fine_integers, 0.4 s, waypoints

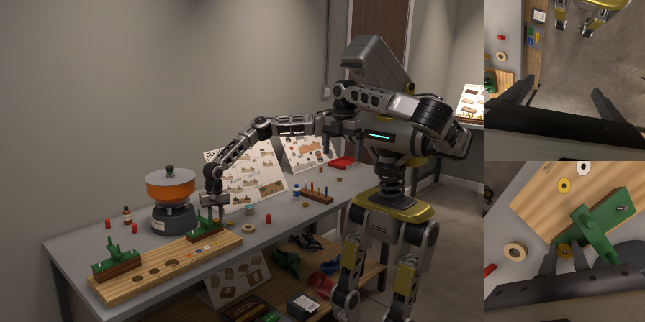R 491 -458 73, 1 1 -100, 89 -45 0, 27. L 277 -37 392, 0 0 -100, 0 100 0, 110. Base. Camera 1317 658 773, -62 -72 -31, -75 66 -3
49112,-45775,7300,-26670,-16428,-182,2743,27682,-3716,39229,31,-31404,50,11000,0,0,0

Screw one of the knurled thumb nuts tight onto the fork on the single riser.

48774,-46362,7203,-29922,-9465,23,2125,27634,-3754,39225,31,-31408,42,11000,-16,0,-2
